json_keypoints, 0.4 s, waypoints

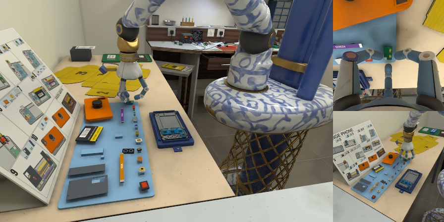R 468 -143 24, 1 0 -100, -69 -72 -1, 28, tips 0 -22 132, 19 11 133, -19 11 133. Base. Camera 616 563 360, -35 -81 -47, -93 37 5
{"arm": {"points": [467.1, -143.0, 143.6, 484.4, -125.3, 23.7, 451.0, -160.0, 23.4], "thumb": [0.0, -21.9, 132.5], "index": [19.4, 11.2, 132.9], "middle": [-19.2, 10.8, 132.6]}, "base": [0.0, 0.0, 0.000]}

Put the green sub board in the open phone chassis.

{"arm": {"points": [468.3, -141.4, 131.7, 484.9, -123.6, 11.7, 451.2, -158.6, 11.7], "thumb": [0.0, -21.7, 132.9], "index": [18.7, 10.8, 132.9], "middle": [-18.6, 10.8, 132.6]}, "base": [-0.1, -0.2, 0.000]}
